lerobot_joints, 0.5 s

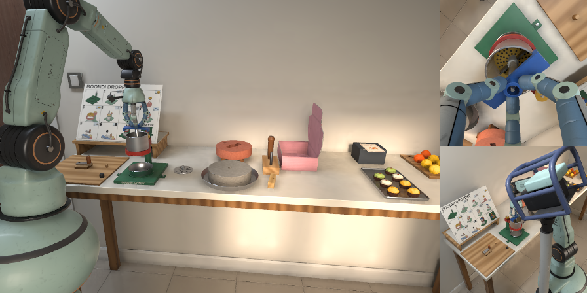R joints 2 10 104 0 58 -28, 440 -15 230, 0 0 -100, 90 44 0, 18, tips 0 -18 146, 16 6 145, -15 7 146. Torso joints 281. Base. Camera -555 -659 525, 91 26 -33, 28 -96 0
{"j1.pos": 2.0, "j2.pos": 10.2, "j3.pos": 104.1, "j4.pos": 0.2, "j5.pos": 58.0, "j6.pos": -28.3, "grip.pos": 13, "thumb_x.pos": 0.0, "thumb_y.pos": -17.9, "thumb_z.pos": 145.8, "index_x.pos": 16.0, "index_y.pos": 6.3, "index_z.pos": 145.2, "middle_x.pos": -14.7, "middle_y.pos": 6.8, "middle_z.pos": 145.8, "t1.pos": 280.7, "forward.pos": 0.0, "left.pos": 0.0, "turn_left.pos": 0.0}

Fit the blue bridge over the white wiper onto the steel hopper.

{"j1.pos": 2.1, "j2.pos": 10.9, "j3.pos": 105.5, "j4.pos": 0.7, "j5.pos": 55.6, "j6.pos": -29.3, "grip.pos": 2, "thumb_x.pos": 0.0, "thumb_y.pos": -2.9, "thumb_z.pos": 138.8, "index_x.pos": 7.5, "index_y.pos": -2.0, "index_z.pos": 140.0, "middle_x.pos": -6.1, "middle_y.pos": -1.4, "middle_z.pos": 140.5, "t1.pos": 280.7, "forward.pos": -0.1, "left.pos": 0.0, "turn_left.pos": 0.0}
